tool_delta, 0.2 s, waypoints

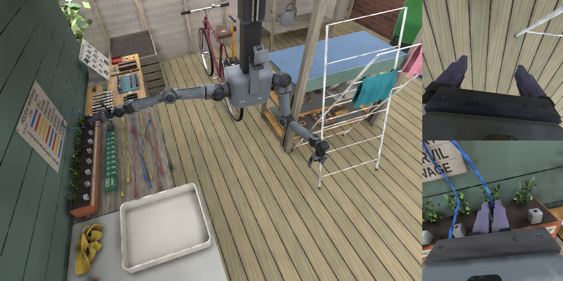R -926 1037 1214, -97 9 -22, -22 1 98, 12. L 674 1534 1100, 0 100 0, 98 0 21, 94. Base. Camera 1976, -6 74 67, 100 9 0

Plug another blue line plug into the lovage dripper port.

R491500499500500500489 L500500500 B500500500
